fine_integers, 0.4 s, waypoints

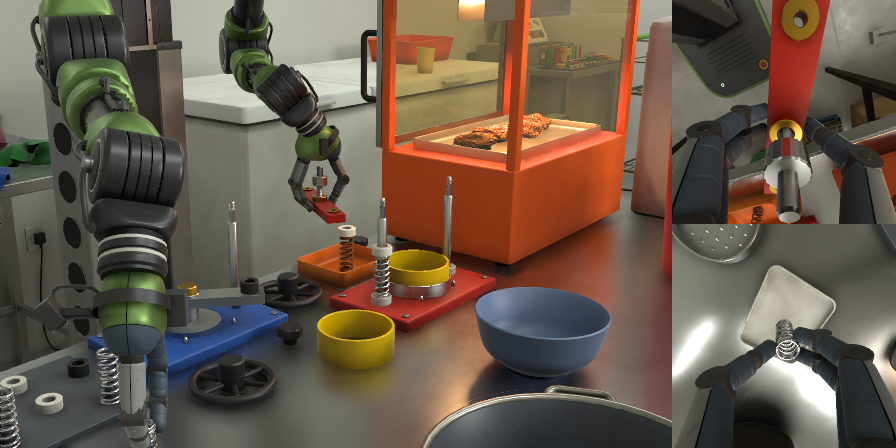R 703 -547 91, -1 0 -100, -74 68 0, 16, tips 0 -15 145, 12 18 147, -12 17 146. L 210 227 57, 0 0 -100, 49 87 0, 29, tips 0 25 145, 12 -21 145, -12 -21 146. Base. Camera 1282 -932 488, -63 72 -29, 75 66 0
70342,-54734,9113,12611,-28692,-20,1579,0,-1544,14488,1152,1769,14693,-1151,1720,14616,20992,22712,5688,-8014,-30364,-23,2926,0,2502,14510,1152,-2122,14542,-1151,-2145,14588,0,0,0

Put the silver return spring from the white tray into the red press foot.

70273,-54672,19542,12612,-28692,-25,126,0,-530,14049,1152,594,14295,-1152,840,14320,21006,22732,16276,-8023,-30375,7,1444,0,-893,12917,1152,832,13083,-1152,747,13246,9,-6,-1
